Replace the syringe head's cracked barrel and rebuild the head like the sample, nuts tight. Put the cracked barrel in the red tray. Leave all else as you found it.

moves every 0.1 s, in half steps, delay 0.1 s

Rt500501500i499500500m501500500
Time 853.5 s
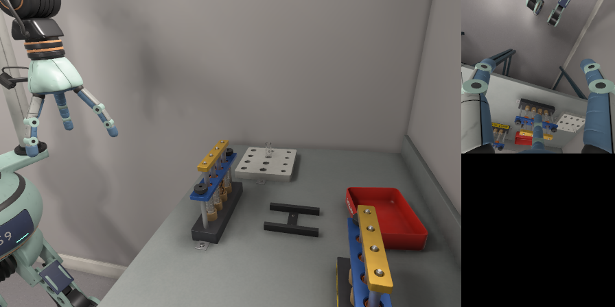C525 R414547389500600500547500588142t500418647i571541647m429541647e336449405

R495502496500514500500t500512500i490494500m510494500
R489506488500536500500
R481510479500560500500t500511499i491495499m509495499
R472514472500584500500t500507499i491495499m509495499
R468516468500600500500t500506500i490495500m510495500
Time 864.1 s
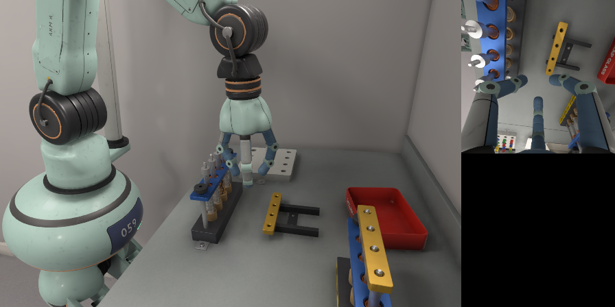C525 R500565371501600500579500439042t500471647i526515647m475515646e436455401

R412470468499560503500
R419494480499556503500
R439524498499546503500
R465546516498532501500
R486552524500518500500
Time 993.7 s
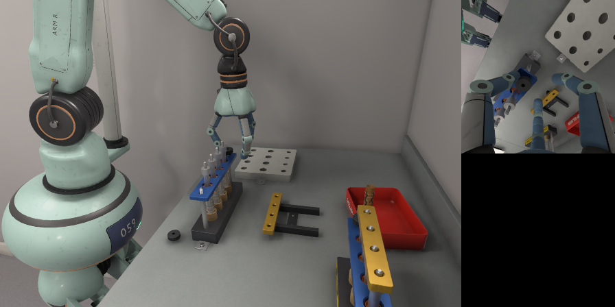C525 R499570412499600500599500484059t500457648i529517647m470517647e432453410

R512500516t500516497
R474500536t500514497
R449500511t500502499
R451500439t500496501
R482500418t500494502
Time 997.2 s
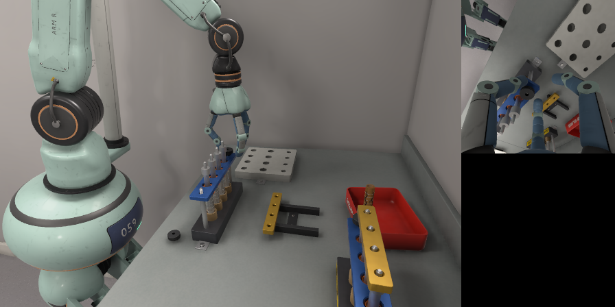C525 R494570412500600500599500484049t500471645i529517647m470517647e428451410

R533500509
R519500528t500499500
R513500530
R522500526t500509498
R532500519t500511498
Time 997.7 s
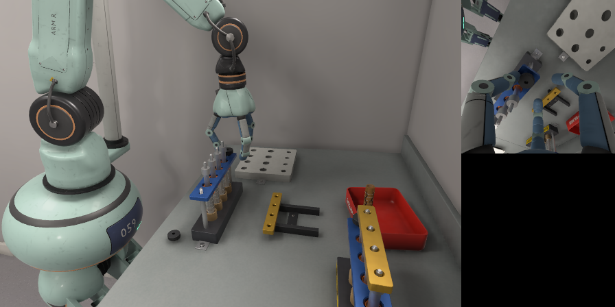C525 R498570411500600500599500484058t500458648i529517647m470517647e431452409

R533500513t500513497
R513500518t500516497
R474500536t500514497
R449500511t500502500
R451500439t500496501
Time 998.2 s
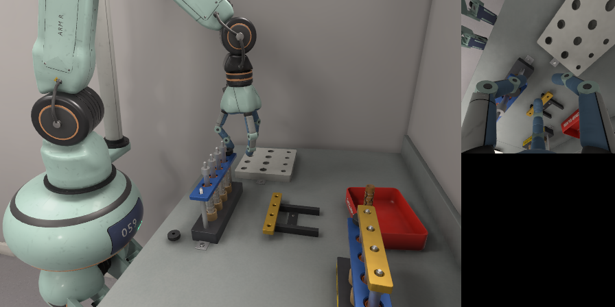C525 R500570418500600500599500484049t500471645i529517647m470517647e433453411

R481500416t500494502
R520500463
R534500506
R519500528t500499500
R514500531
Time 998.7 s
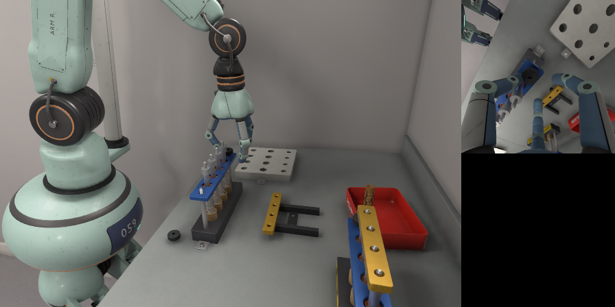C525 R497570408500600500599500484055t500462648i529517647m470517647e430452409

R523502528t500508498
R532500519t500511498
R532500511t500514497
R510500517t500516497
R473500537t500513497
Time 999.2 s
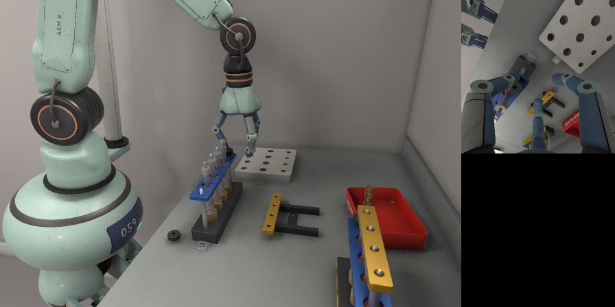C525 R502570414500600500599500484056t500461647i529517647m470517647e435453410

R449498511t500502500
R452498438t500496501
R469500411t500494502
R487502450
hold
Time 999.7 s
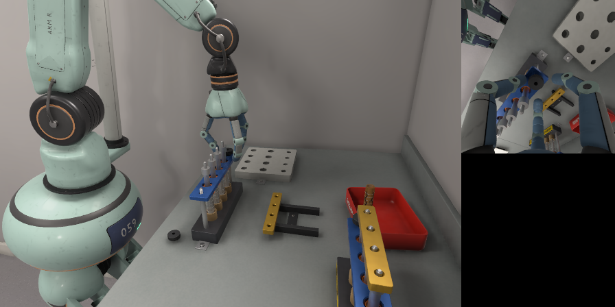C525 R493570407501600500599500484051t500468646i529517647m470517647e427451409

Rt500499500
hold
R511500503
R532500511
R537500520
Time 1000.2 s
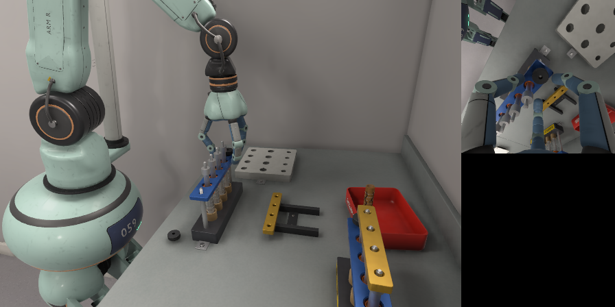C525 R493570406500600500599500484052t500466647i529517647m470517647e427451409

R521500527
R513500530
R522500526t500509499
R531500517t500511498
R531500510t500514498
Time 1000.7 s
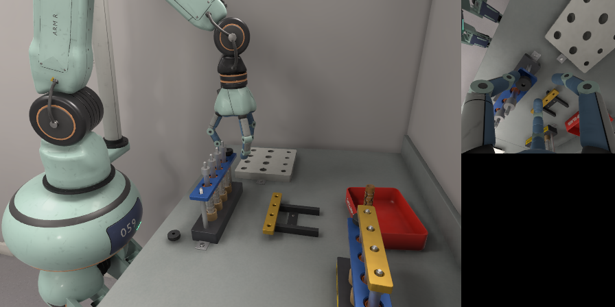C525 R499570412499600500599500484058t500457648i529517647m470517647e432453410

R510500517t500516497
R473500537t500513497
R448500514t500502499
R447500448t500495501
R476500423
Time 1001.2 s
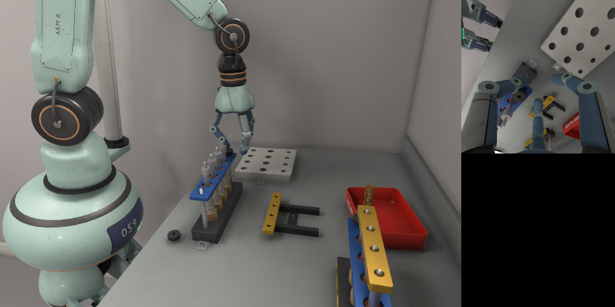C525 R497570418500600500599500484048t500472645i529517647m470517647e430452410

R518500459t500495501
R532500500
R520500518
R510500522
R513500522t500507499
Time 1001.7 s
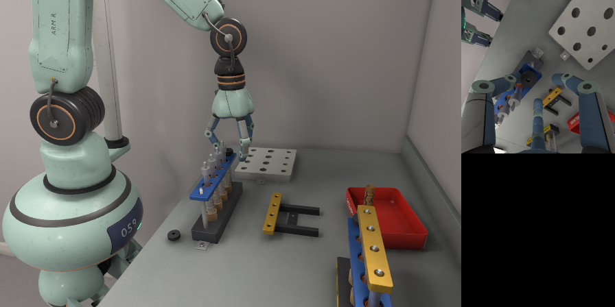C525 R497570409500600500599500484056t500460647i529517647m470517647e430452409

R505500532t500508499
R484500544t500510499
R470500513t500507499
R474500443t500500499
R484500421t500498500
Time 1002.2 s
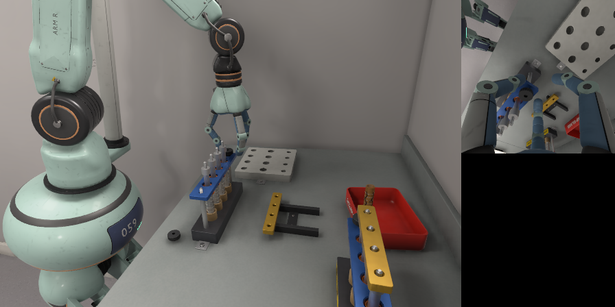C525 R495570416500600500599500484051t500469647i529517647m470517647e428452410

R495500455t500497500
hold
hold
hold
hold
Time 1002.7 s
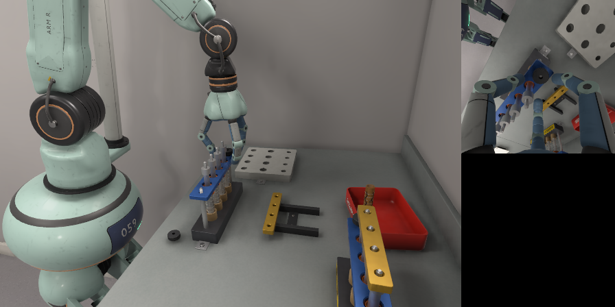C525 R493570406500600500599500484052t500466646i529517647m470517647e427451409

R499476498t500502500i497498499m503498499
R496448498t500505499i492495498m508495498
R488422486t500502500i497498499m503498499
R476412475500498500500t500499501i502501501m499501501
R462430458
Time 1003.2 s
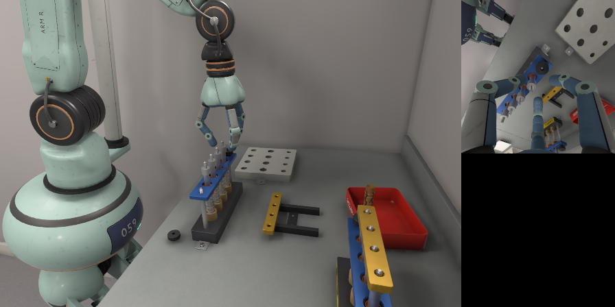C525 R491560404500600500599500484042t500469646i524514645m475514645e419449409

R450460441i503502501m497502501
R437498428499498503500
R433532424
R435558427500498500500
R439576434
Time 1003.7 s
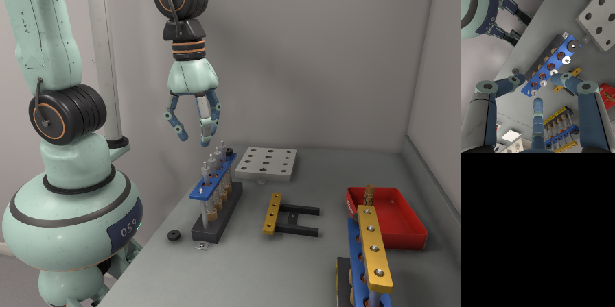C525 R477553388500600501599500486050t500467647i528516647m471517647e406448413

R448590442498498501500
R457600449
R465606460
R471606470
R482586485
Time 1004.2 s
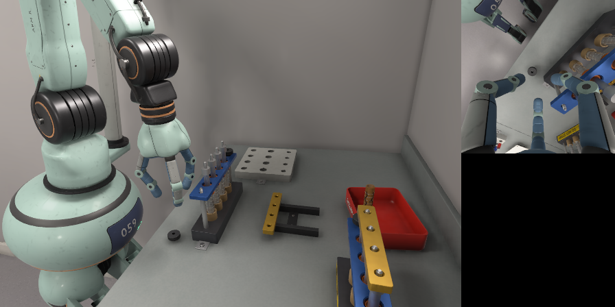C525 R464578373500600501599500487050t500467647i528517647m471517647e419449408

R492564493
R496532498
hold
hold
hold
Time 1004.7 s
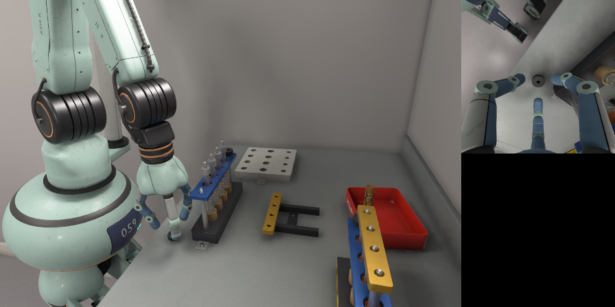C525 R461591371500600500599500487050t500467647i528517647m471517647e430453399

R502512499t500506500i495497500m505497500
R502522499
R500524500t500506500
R500522500t500506500i495497500m505497500
R500516500t500506500i495497500m505497500
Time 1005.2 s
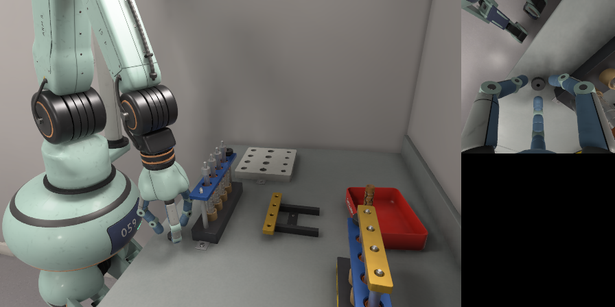C525 R461595371500600501599500487040t500473647i524514647m476514647e433455397

R500512500t500506500i495497500
Rt500506500i495497500m505497500
Rt500506500i495497500m505497500
Rt500506500i495497500m505497500
Rt500502499i499499499m501499499
